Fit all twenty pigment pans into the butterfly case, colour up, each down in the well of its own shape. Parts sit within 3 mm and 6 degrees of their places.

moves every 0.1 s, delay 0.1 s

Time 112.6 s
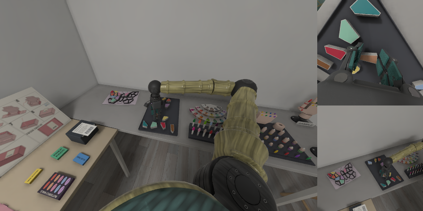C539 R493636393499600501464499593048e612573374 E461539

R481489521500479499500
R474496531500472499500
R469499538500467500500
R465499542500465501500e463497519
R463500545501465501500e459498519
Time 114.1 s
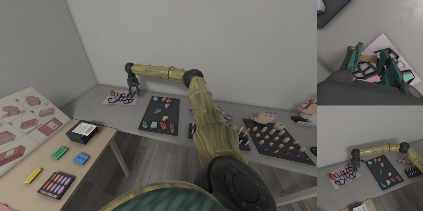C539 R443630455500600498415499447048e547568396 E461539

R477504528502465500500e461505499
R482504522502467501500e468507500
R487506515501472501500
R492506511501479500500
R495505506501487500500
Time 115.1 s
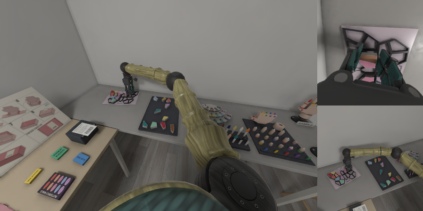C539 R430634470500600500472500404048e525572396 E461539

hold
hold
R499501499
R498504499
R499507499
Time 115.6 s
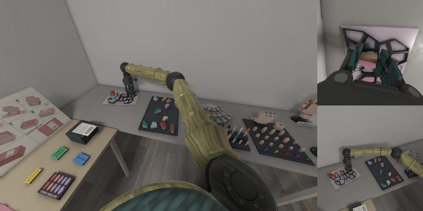C539 R430635471500600500472500404048e524572396 E461539

R499509499
R500508499
R500507500
R500505500
R500504500
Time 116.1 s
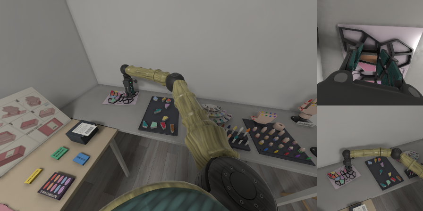C539 R429639470500600500472500404048e524574396 E461539

R501503500
hold
hold
R500499500500500499510
hold
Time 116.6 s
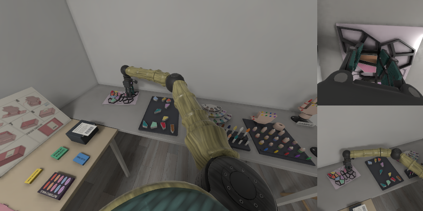C539 R429640470500600500472500404048e524574396 E461539

R500499499
hold
hold
R500495500
R501490499500499500500e503500500
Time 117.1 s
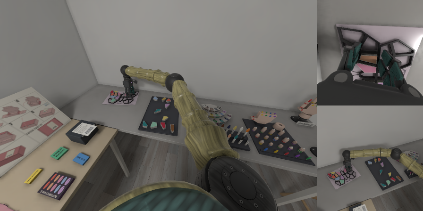C539 R429640470501600500472500404058e524574396 E461539

R505483494
R510481489500498500484
R517484481500496500500
R524492473499495500500
R532498465499495500500e554499500
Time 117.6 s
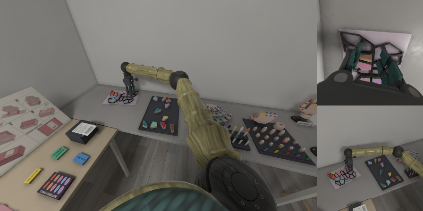C539 R434632466501600500476501403043e532570396 E461539

R538500460500494500500e560501498
R540500457500494500500e562500494
R540499455499493500500e557500492
R541500455498493500500e557501489
R541500455498494500500e554501487
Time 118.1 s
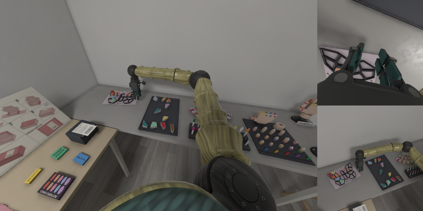C539 R453632445500600502487502401042e563569394 E461539

R541500455499494500500e552502485
R541500455499493499500e551504483
R541500455499493499500e548506482
R541500455499494500500
R540500456499494500500
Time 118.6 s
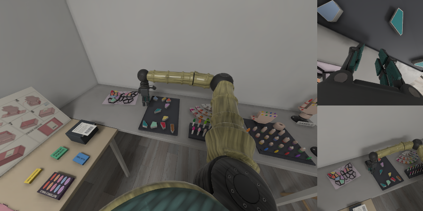C539 R475632421500600502499502400042e591571386 E461539

R539500457499493500500
R536501459498493499500
R533501463498493499500e535508478
R528503469499494500500
R524505474499494500500
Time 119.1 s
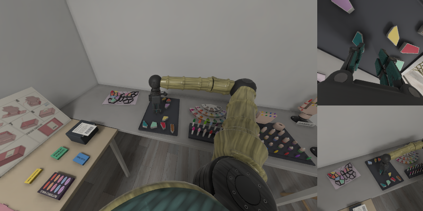C539 R495632399499600501511501401042e614574373 E461539

R519505479499494499500
R514505484499495499500
R508504490499497500500
R505503495500498500500
hold
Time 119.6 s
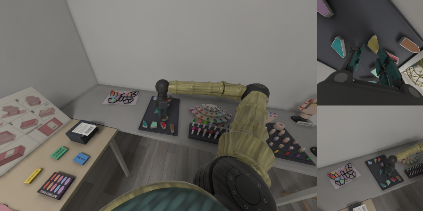C539 R505635389499600501520501402042e624576365 E461539

R500500499
hold
hold
R499502500
R499505500499500499500
R499507499
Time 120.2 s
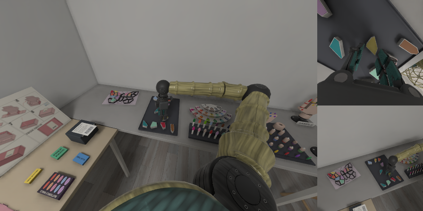C539 R505635389499600501521501402042e624576365 E461539

R500508499
R500507500
R500505500
hold
hold
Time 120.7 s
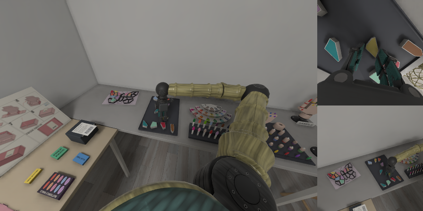C539 R505639389500600500521500402042e623576366 E461539

R499500499500500500483
hold
hold
R500499500
hold
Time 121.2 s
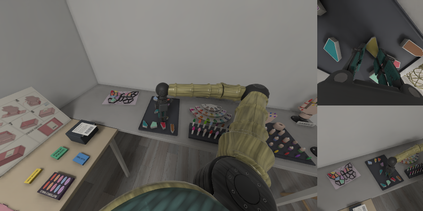C539 R505640389500600500521500402033e623576366 E461539

hold
hold
R500495499
R499489500
R497481502500503500500
R495477505500507500500
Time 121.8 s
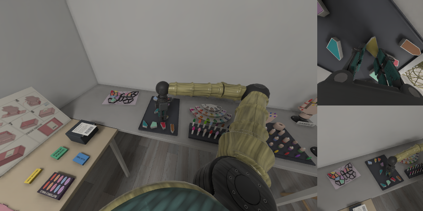C539 R505636389500600500521500402033e623576365 E461539

R490482513500514500500
R485490521500522500500
R478497530500529499500e475496519
R473499536500535499500e470498522
R469500540501538500500
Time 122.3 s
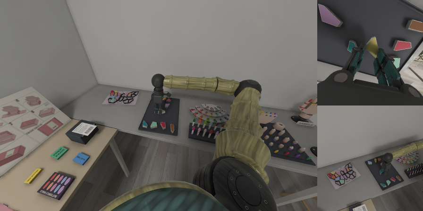C539 R497630400500600499482499402033e616573371 E461539

R468500543501539500500
R468499543501538500500
R467499544501538500500e461495520
R467499544501539500500e460498519
R468500544501538500500e460496517
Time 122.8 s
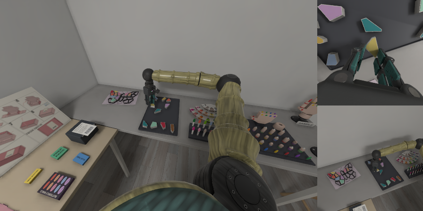C539 R480630423500600498422499438033e596570383 E461539

R468500544502539500500e458495516
R468499544502539500500e457499515
R467499544501538500500
R467500544501538500500
R467500544502539500500e452497510
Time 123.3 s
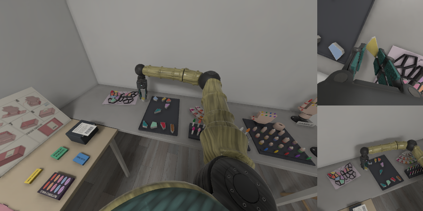C539 R463630447499600498400500505033e573569392 E461539

R468499543502539500500e452501508
R469499542502539500500e449502507
R470499541502539500500e449501504
R473501536502538500500e451500502
R477501532502538500500e455502500
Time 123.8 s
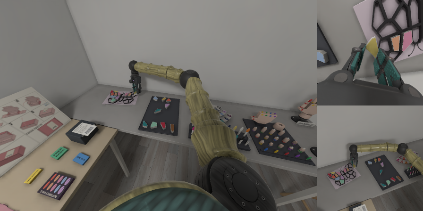C539 R446630470499600499429500570033e545569396 E461539

R481502527501538500500e459502498
R484505521501536500500e466504497
R489506515502529499500e474506498
R493507510501522499500e482505497
R496505506501514500500
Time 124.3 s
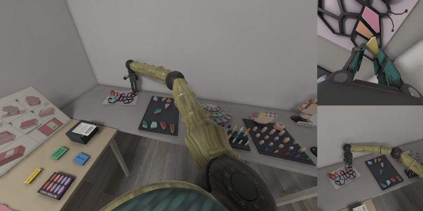C539 R438633482499600501483499599033e524571396 E461539

R498503502501507500500
R499501500
hold
hold
hold
R499502499500500501500
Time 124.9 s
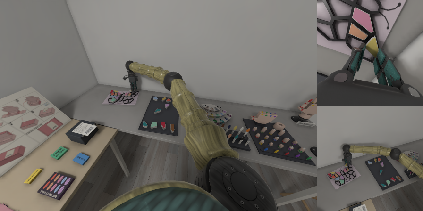C539 R437634483499600501493499600033e521572395 E461539

R499505500
R499507500
R499508499
R499508499
R500506499500499501500
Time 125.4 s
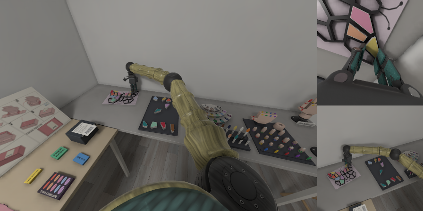C539 R437638483498600501493499600033e521573395 E461539

R500505500
R500503500500500500500
R500501499
hold
hold
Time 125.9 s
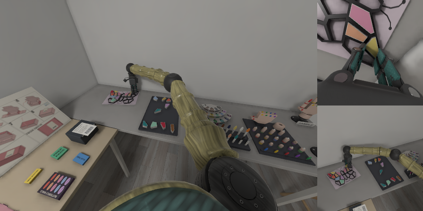C539 R437640483498600501492499600033e521574395 E461539

hold
R500501500500500500510
R500501500500500500509
hold
hold
R499496499
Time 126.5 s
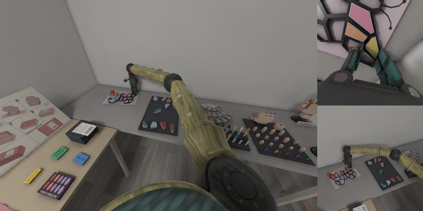C539 R437640483498600501492499600042e521574395 E461539

R500492499
R503485498500497499500
R509477496500494499500e511492502
R517477492500489498504
R528485488500482497500
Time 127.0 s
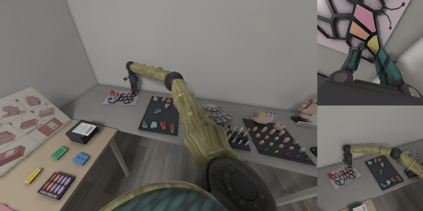C539 R438634482499600501488499599042e524572395 E461539

R536494484501477496500
R544499481501474495500e555494500
R549499479502473495500e560496498
R551499479502472495500e562497494
R551499478502472495500e561497491
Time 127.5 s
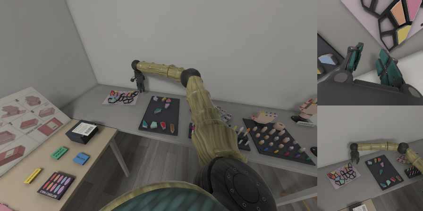C539 R459630474505600505448498586046e550567396 E461539

R551500478503472495500e561499488
R552500478504472496500e562501485
R551500478504472496500e562503481
R551500478504472497500e561505478
R550500479504472497500e561506474
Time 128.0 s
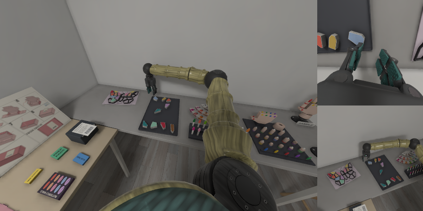C539 R486630463508598517412499548046e583567388 E461539

R548500480504473498500e558510472
R543501481504473499500
R537502484504472500500
R532503486504472500500
R525503488503474500500
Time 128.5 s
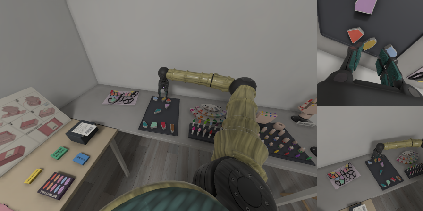C539 R510631452499596528400499498046e614572373 E461539

R519504491502477500500
R512504494501483500500
R507503496500489500500
R504501498500494500500
hold
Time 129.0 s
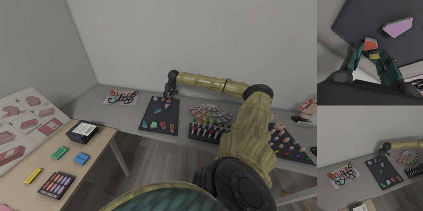C539 R519633448488595529408500462046e626576363 E461539

R500500499
R499500499500500500500
hold
R499499500
hold
hold
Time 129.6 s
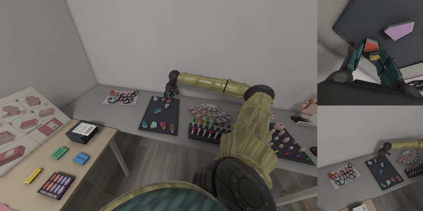C539 R520633448487595529409500459046e627576362 E461539

R499502500
R499504500
R499507500
R499509500
R499508500
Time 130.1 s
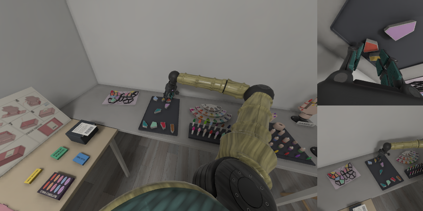C539 R520635448487595529409500460046e626576363 E461539

R499505500
hold
hold
R500499499500500500485
hold
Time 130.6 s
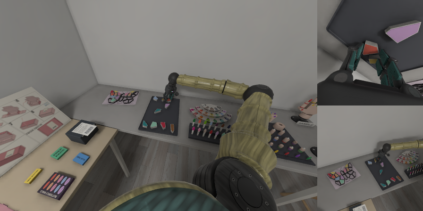C539 R520638449487595529409500460046e626576363 E461539

hold
hold
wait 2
R499495499
R499489500
R496480501500499500500
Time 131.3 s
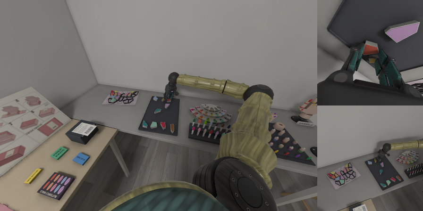C539 R519637448487595529409500460039e626576363 E461539

R491475501500498500500
R482480503500497500500
R472490506500495499500
R459496510500492499500
R450498513500491500500e463494527
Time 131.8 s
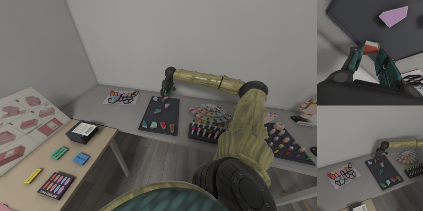C539 R510628451486595528411500454039e621573367 E461539

R445499513500491500500
R443500513500491500500
R442499514501491501500
R441499515501491501500
R442499514501491500500e449496522
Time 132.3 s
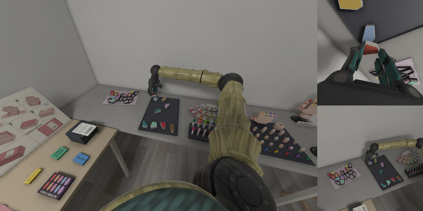C539 R481628459481595524421500439039e598569382 E461539

R442499514501490500500e448499520
R444500514500490500500
R446498514500491501500
R451500511501491501500
R458501510501491500500e460504508
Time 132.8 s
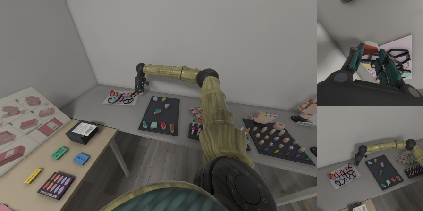C539 R450628466477595520433499426039e570566392 E461539

R466502508501491500500
R472505507501492500500
R480506505501493500500
R487506503500495500500
R493505501500497501500
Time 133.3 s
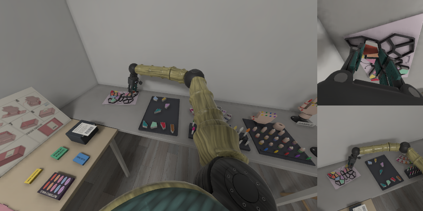C539 R435631470475595517444500417039e552568396 E461539

R496504500500498501500
hold
hold
hold
R500502499
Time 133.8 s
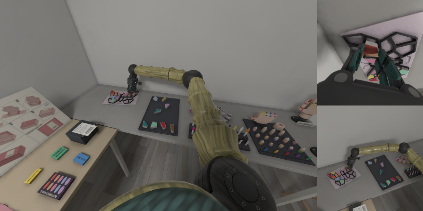C539 R434633471474595516446499416039e550569396 E461539

R499504499500500499500
R499507499
R499508499
R500508500
R500506500
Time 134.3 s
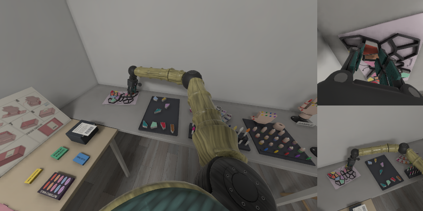C539 R433636470475595516446500416039e549570396 E461539

R500504499
R500502499
R500501499
hold
hold
hold
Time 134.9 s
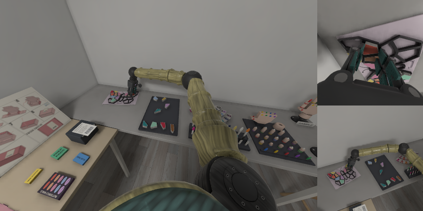C539 R433638470475595516446500416039e549571396 E461539

hold
R500500500500500500510
R500500500500500500509
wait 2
R499497499e500502500
R500493499e501501500
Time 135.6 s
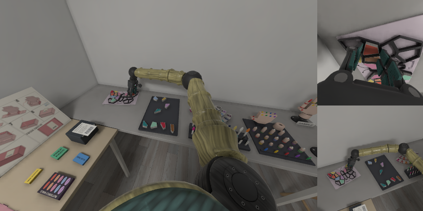C539 R433638471475595516446500416048e549571396 E461539

R503487498500497499500e504496499
R508479496499493499500e507492499
R517480492499487498505e516495498
R528488489498480496500e521499498
R539497485498474494500e527499497
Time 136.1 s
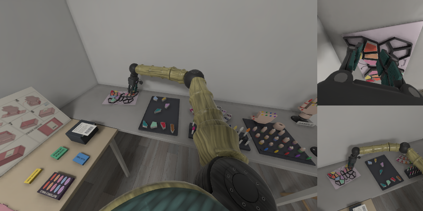C539 R437630469475596513456500410051e553569396 E461539

R547500482498469492500e532499495
R552500479498467491500e536501493
R555499479499466491500e537500492
R552500480500466492500e536499491
R549500481501466492500e534499490
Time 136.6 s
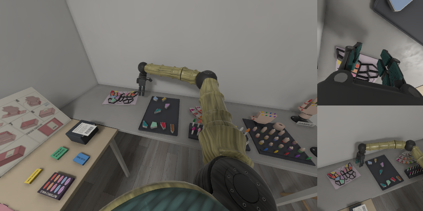C539 R462630459485599500510501400053e571569392 E461539

R543501484502466493500e531501490
R537503486502466494500
R529505489502469495500
R522508492502473496500
R515509494502478498500
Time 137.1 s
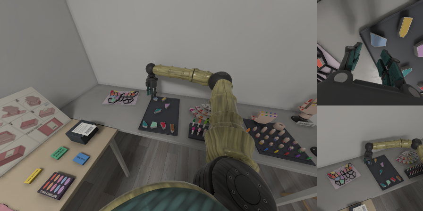C539 R484631452497600499565501424053e587569387 E461539

R509508496501486499500
R504505498500493499500
R501503499
hold
R500499499500500500500
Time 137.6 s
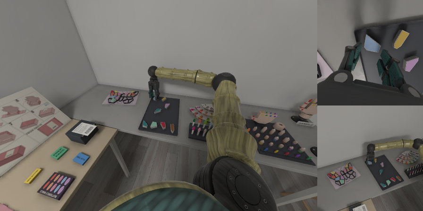C539 R489635450500600500581500442053e591569385 E461539

hold
hold
hold
R500502500
R500505500
R499508500
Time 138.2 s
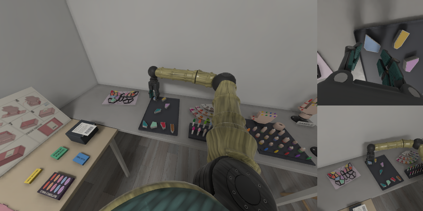C539 R489635450500600500582500442053e591569386 E461539

R499509500e501508500
R500508499e501506500
R500505499
hold
R499500499
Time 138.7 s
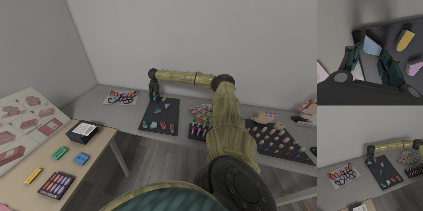C539 R488640450500600500582500442053e591572386 E461539

R500500500500500501483
hold
hold
R499499499
hold
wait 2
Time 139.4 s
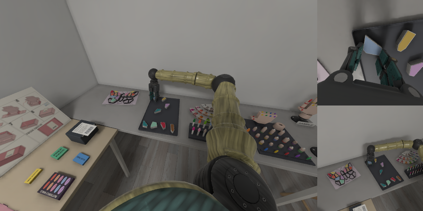C539 R488640450499600500582501442044e591572386 E461539

R500495499
R499489499501499500500
R496480500501498500500
R490475500500496499500
R478480501500491499500
R466490502500486500500e471497511
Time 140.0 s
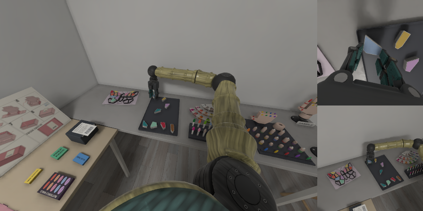C539 R487633450499600501583501445044e590569386 E461539

R453497503500482500500e460500514
R443500504500479500500e450498515
R437499504501477500500e445498514
R438499504501477500500e445499511
R443499504501476500500e447498508
